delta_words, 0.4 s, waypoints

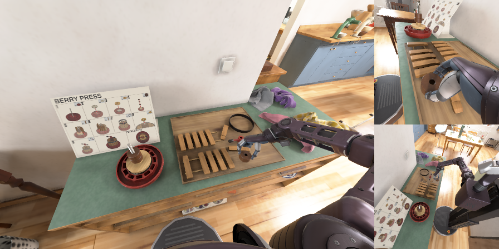R 268 517 291, -26 87 -42, -85 1 53, 40, tips 13 9 105, 20 63 105, 4 61 105, -8 33 51, -18 33 46. Base. Camera 1384, 0 74 68, 100 0 0

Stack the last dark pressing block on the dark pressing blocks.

R up 18 tipaway 0 close 15t501520497i499491498m500490497r500501498l500501498 B500500500
